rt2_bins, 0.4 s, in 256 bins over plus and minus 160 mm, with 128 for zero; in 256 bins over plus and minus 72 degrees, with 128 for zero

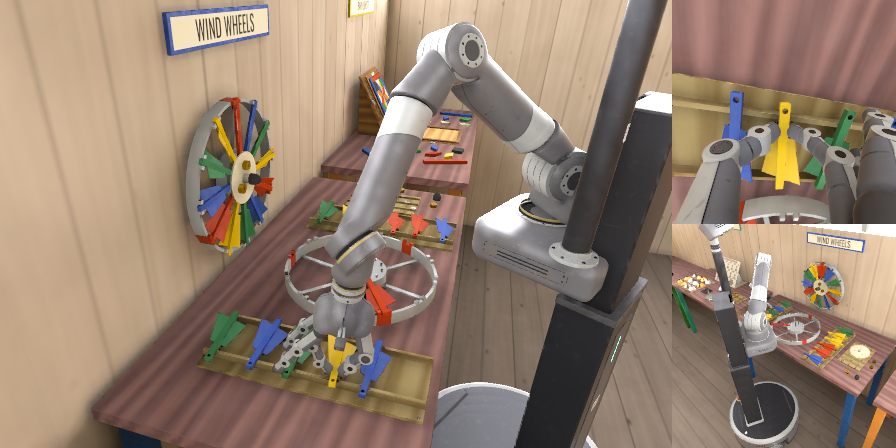R 196 556 847, 8 6 -100, 80 59 10, 7, tips 0 -17 175, 30 107 170, 0 14 178, -30 106 170. Base. Camera -291 1059 1520, 63 -63 -46, -70 -71 2

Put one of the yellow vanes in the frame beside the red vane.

0 135 112 162 128 129 113 255 128 128 128 128 123 130 128 128 128 128 122 131 128 128 128
